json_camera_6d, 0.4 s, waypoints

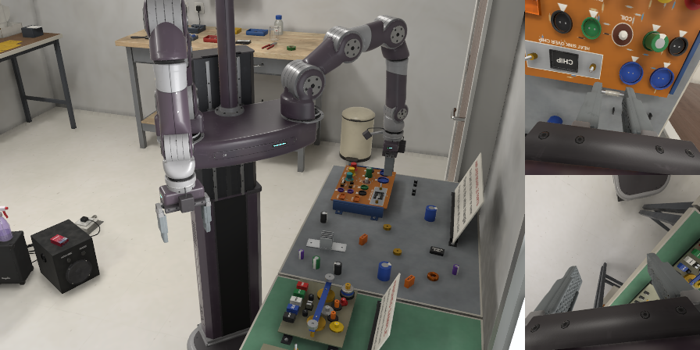R -185 133 1219, 1 88 48, 91 -20 35, 94. L 446 -18 1788, 2 88 48, 33 -45 83, 31. Base. Camera 938, -1 -88 -47
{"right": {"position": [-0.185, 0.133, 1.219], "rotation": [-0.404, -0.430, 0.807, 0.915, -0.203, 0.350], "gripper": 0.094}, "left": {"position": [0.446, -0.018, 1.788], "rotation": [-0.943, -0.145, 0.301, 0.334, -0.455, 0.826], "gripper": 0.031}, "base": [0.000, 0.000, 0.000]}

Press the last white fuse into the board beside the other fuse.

{"right": {"position": [-0.185, 0.133, 1.219], "rotation": [-0.404, -0.430, 0.808, 0.915, -0.204, 0.349], "gripper": 0.094}, "left": {"position": [0.350, -0.014, 1.790], "rotation": [-0.942, -0.151, 0.301, 0.337, -0.452, 0.826], "gripper": 0.000}, "base": [0.000, 0.000, 0.000]}
